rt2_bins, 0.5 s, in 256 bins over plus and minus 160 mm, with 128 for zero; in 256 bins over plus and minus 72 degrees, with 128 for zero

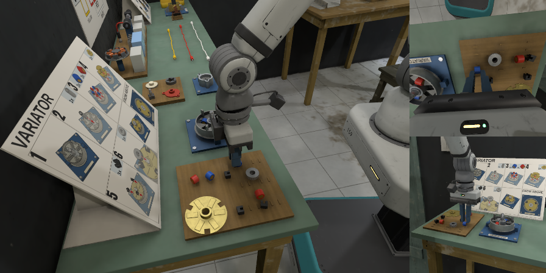R 516 129 27, -1 0 -100, -22 98 0, 13. Camera 531 534 451, 9 -75 -66, -100 -4 -9

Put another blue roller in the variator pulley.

0 138 92 158 128 128 144 255
